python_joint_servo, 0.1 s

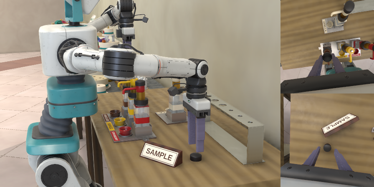R joints 107 75 -117 104 -88 79 29, 417 -414 874, 0 -1 -100, 0 100 -1, 61. L joints 111 35 -78 124 118 -100 -88, 300 111 1064, 0 0 -100, 0 -100 0, 38. Torso joints 341. Base. Camera -25 -1520 1364, 22 94 -25, 97 -23 -3
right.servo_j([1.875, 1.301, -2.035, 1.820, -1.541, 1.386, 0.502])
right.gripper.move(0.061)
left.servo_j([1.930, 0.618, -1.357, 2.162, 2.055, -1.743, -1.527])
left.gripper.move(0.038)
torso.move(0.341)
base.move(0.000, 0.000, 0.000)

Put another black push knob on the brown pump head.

left.servo_j([1.913, 0.619, -1.367, 2.172, 2.032, -1.731, -1.526])
left.gripper.move(0.028)
